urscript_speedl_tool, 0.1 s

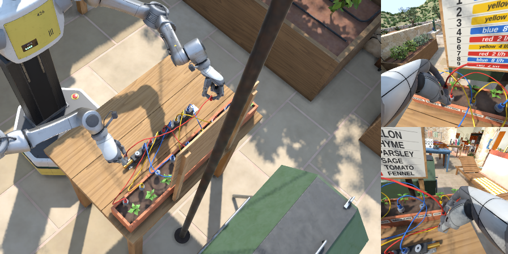R -98 1499 645, 43 89 17, 30 4 -95, 0, tips 18 41 122, 19 65 124, 7 49 67, -11 47 60. L 255 1456 917, -6 89 -45, -98 4 20, 0, tips 18 -40 122, 19 -63 123, 7 -49 68, -11 -47 60. Base. Camera 1708, 10 88 47, 99 -11 0

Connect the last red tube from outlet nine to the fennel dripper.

speedl(in_tool([0.012, -0.130, 0.210, 0.03, 0.24, 0.01]), a=5) # right
rq_move(255) # right
set_thumb([0.000, 0.000, 0.000]) # right
set_index([0.000, 0.000, 0.000]) # right
set_middle([0.000, 0.000, 0.000]) # right
set_ring([0.000, 0.000, 0.000]) # right
speedl(in_tool([0.125, 0.099, 0.104, 0.00, 0.26, -0.17]), a=5) # left
rq_move(255) # left
set_thumb([0.000, 0.052, 0.041]) # left
set_index([-0.017, -0.048, 0.049]) # left
set_middle([0.000, 0.000, -0.011]) # left
set_ring([0.000, 0.000, 0.000]) # left
set_base([0.000, 0.000, 0.00])
